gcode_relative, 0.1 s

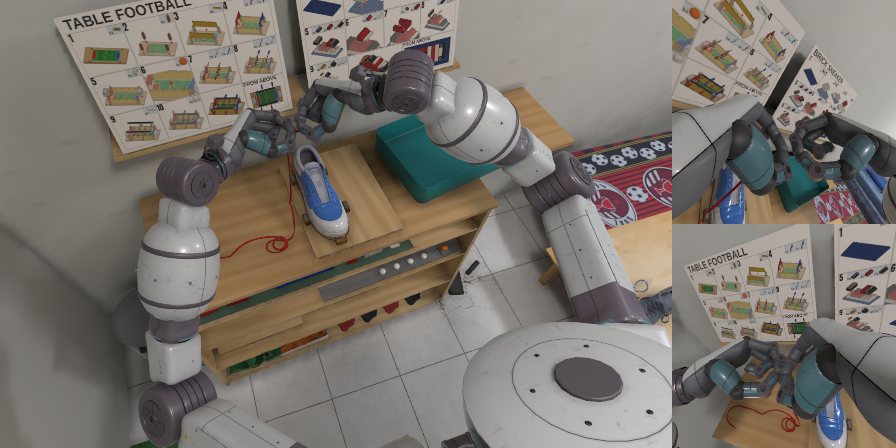R 795 103 1194, -6 71 -70, 100 0 -9, 0, tips 23 50 133, 28 64 135, 9 56 78. L 806 115 1183, -10 -94 -33, -99 11 0, 0, tips 24 -49 133, 28 -64 136, 9 -56 78. Base. Camera 176 271 1826, 51 -20 -84, -37 -93 0

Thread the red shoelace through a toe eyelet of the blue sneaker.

T1 G91 G1 X0.0 Y0.0 Z0.0 A0.0 B0.0 C0.0 S0.4
